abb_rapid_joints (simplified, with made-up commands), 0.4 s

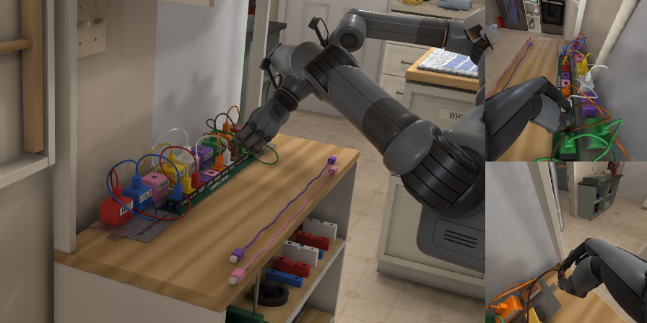R joints 112 92 -104 94 -88 52 -87, 645 -294 151, 38 51 -77, 63 -75 -19, 3, tips 16 33 123, 25 59 125, 6 45 64, -14 43 56. L joints 118 10 -111 49 -81 99 3, 623 -34 65, 65 11 -75, 39 -90 20, 0, tips 17 -37 123, 24 -52 123, 6 -44 70, -13 -41 62. Torso joints 455. Base. Camera -200 1351 607, 47 -81 -34, -85 -53 8
T_ROB_R: MoveAbsJ [111.8,92.3,-104.3,94.1,-87.6,51.9,-87.3], v10, fine, tool0;
T_ROB_R: g_MoveTo 2.9;
T_ROB_R: Set_thumb [15.6,32.8,123.0];
T_ROB_R: Set_index [24.6,59.3,124.7];
T_ROB_R: Set_middle [5.6,45.2,63.6];
T_ROB_R: Set_ring [-13.5,42.7,56.3];
T_ROB_L: MoveAbsJ [118.4,9.8,-111.2,49.2,-80.8,98.7,2.5], v10, fine, tool0;
T_ROB_L: g_MoveTo 0.0;
T_ROB_L: Set_thumb [17.2,-37.2,123.3];
T_ROB_L: Set_index [23.9,-51.7,123.2];
T_ROB_L: Set_middle [5.6,-44.0,69.9];
T_ROB_L: Set_ring [-13.2,-40.8,62.2];
Set_torso [454.8];
Set_base [0.0,0.0,0.0];

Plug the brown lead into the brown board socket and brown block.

T_ROB_R: MoveAbsJ [111.6,91.9,-104.3,93.5,-87.3,51.8,-87.6], v10, fine, tool0;
T_ROB_R: g_MoveTo 0.0;
T_ROB_R: Set_thumb [18.3,39.9,121.6];
T_ROB_R: Set_index [23.6,51.6,122.1];
T_ROB_R: Set_middle [5.6,45.2,63.7];
T_ROB_R: Set_ring [-13.4,42.4,56.5];
T_ROB_L: MoveAbsJ [117.0,9.3,-111.5,49.4,-80.9,97.6,2.6], v40, fine, tool0;
T_ROB_L: Set_thumb [18.0,-44.1,121.8];
T_ROB_L: Set_index [23.7,-48.4,123.0];
T_ROB_L: Set_middle [5.6,-44.1,65.4];
T_ROB_L: Set_ring [-13.3,-41.9,57.8];
Set_torso [453.8];
